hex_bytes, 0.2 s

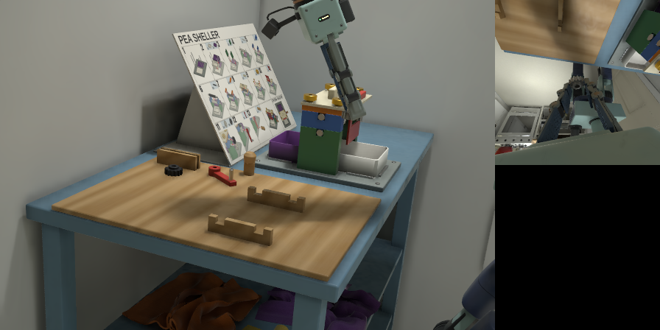R 190 204 999, 45 89 -6, -2 8 100, 31. Base. Camera 1262, 2 31 95, 100 -6 0

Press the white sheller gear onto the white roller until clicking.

71A9F972C8F593C643FD9800800800
